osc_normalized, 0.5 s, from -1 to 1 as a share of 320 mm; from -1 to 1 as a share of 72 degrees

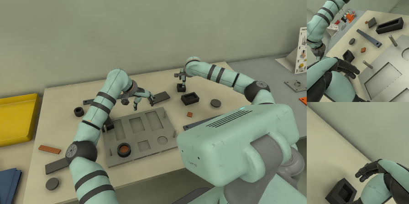R 698 -327 918, 0 0 -100, 91 -42 0, 57, tips 13 4 104, 18 74 105, 3 74 105. L 575 -25 981, 0 0 -100, 7 100 0, 66, tips 13 0 105, 18 -79 106, 3 -78 105. Base. Camera 76 205 1583, 60 -34 -72, -46 -89 3

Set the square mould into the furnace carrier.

[0.000, 0.001, 0.000, 0.000, 0.000, 0.000, -0.42, 0.000, 0.000, 0.000, 0.000, 0.000, 0.000, 0.000, 0.000, 0.000, 0.184, 0.390, 0.017, -0.005, 0.000, 0.093, -0.68, 0.000, 0.000, 0.000, 0.000, 0.000, 0.000, 0.000, 0.000, 0.000, 0.000, 0.000, 0.000]
